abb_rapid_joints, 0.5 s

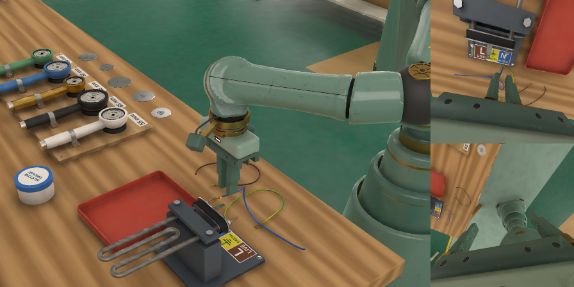R joints 130 0 -93 80 -95 114 -138, 406 66 393, 0 0 -100, 0 -100 0, 110. L joints 38 76 -34 92 -136 106 24, 422 518 108, -1 -1 -100, 74 -67 0, 13. Torso joints 325. Camera 281 1353 753, 16 -82 -55, -98 -20 1
T_ROB_R: MoveAbsJ [129.8,-0.1,-92.9,79.7,-95.2,113.9,-137.7], vmax, fine, tool0;
T_ROB_R: g_MoveTo 110.0;
T_ROB_L: MoveAbsJ [37.9,75.6,-34.4,91.7,-135.7,106.1,24.1], vmax, fine, tool0;
T_ROB_L: g_MoveTo 13.4;
Set_torso [325.4];

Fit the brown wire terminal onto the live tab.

T_ROB_R: MoveAbsJ [129.8,-0.2,-92.9,79.6,-95.2,113.9,-137.7], vmax, fine, tool0;
T_ROB_L: MoveAbsJ [49.0,68.1,-42.7,99.8,-143.4,114.4,10.3], vmax, fine, tool0;
T_ROB_L: g_MoveTo 40.4;
